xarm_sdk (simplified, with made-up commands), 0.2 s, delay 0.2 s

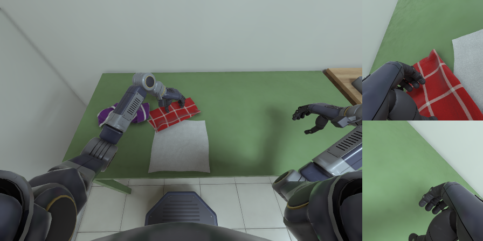R 405 -489 933, 0 0 -100, 98 18 0, 52, tips 15 13 124, 21 80 126, 4 80 125, -13 80 122, -28 83 110. L 562 31 844, 0 0 -100, -45 89 0, 62, tips 15 -8 125, 21 -85 126, 4 -85 125, -12 -85 121, -28 -88 109. Base. Head 0 56. Camera 105 -2 1410, 56 0 -83, 0 -100 0
right.set_servo_cartesian([405.5, -488.8, 933.1, -179.9, -0.2, 100.6])
right.set_gripper_position(457)
right.move_thumb(15.0, 13.4, 124.0)
right.move_index(21.2, 80.1, 125.6)
right.move_middle(3.8, 80.0, 125.1)
right.move_ring(-12.7, 80.4, 121.6)
right.move_little(-27.7, 82.5, 109.5)
left.set_servo_cartesian([561.6, 31.5, 844.0, 179.7, -0.1, -153.2])
left.set_gripper_position(551)
left.move_thumb(15.0, -8.0, 124.7)
left.move_index(20.6, -85.3, 125.8)
left.move_middle(4.2, -85.2, 125.4)
left.move_ring(-12.5, -85.3, 121.3)
left.move_little(-27.7, -87.5, 109.2)
base.move(0.0, 0.0, 0.0)
head.move(0.0, 56.0)

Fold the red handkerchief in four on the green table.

right.set_servo_cartesian([426.7, -423.2, 932.5, -180.1, 0.2, 102.9])
right.set_gripper_position(318)
right.move_thumb(15.1, 19.8, 124.1)
right.move_index(21.2, 70.7, 125.7)
right.move_middle(3.9, 71.3, 125.1)
right.move_ring(-12.6, 72.0, 121.7)
right.move_little(-27.8, 73.8, 109.6)
left.set_servo_cartesian([562.5, 43.2, 853.7, 179.8, -0.1, -153.2])
left.set_gripper_position(379)
left.move_thumb(15.0, -16.1, 124.8)
left.move_index(20.6, -74.7, 125.8)
left.move_middle(4.2, -74.8, 125.5)
left.move_ring(-12.5, -74.4, 121.4)
left.move_little(-27.7, -76.8, 109.4)
base.move(0.0, -0.1, 0.0)
